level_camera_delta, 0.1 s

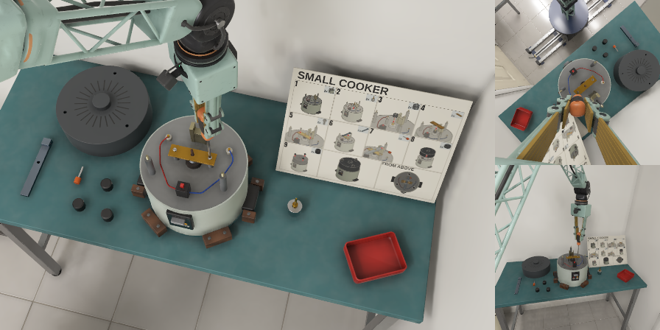R -79 1024 599, -2 100 -2, -48 1 88, 31. Base. Camera 2141, 0 90 44, 100 0 0

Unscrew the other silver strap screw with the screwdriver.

R501494500500510500469 B500500500
